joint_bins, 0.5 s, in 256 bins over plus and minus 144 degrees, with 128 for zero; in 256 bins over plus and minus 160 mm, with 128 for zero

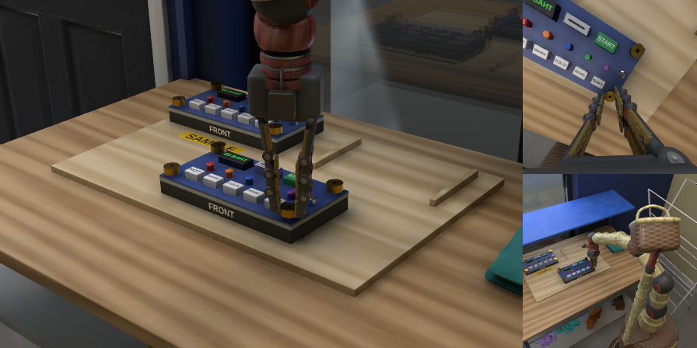R joints -24 6 45 72 0 57 157, 575 240 77, -1 0 -100, 73 -69 0, 22. Torso joints 47. Base. Camera -6 -603 589, 49 76 -42, 83 -55 -3

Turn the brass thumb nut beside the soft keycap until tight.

128 128 128 128 128 128 119 72 128 128 128 128
